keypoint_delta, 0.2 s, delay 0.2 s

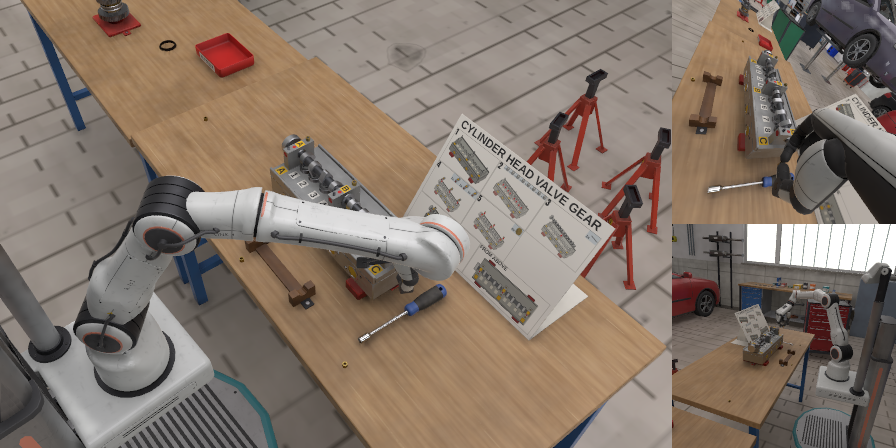R 129 1024 742, 0 100 0, -2 0 100, 0, tips 24 53 155, 26 78 157, 9 63 92, -14 60 81, -31 59 74. Base. Camera 1178, 0 76 65, 100 0 0

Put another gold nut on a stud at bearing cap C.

R516468583504500502496500501t501503499i500497498m500500500r500500500l501500500 B500500500
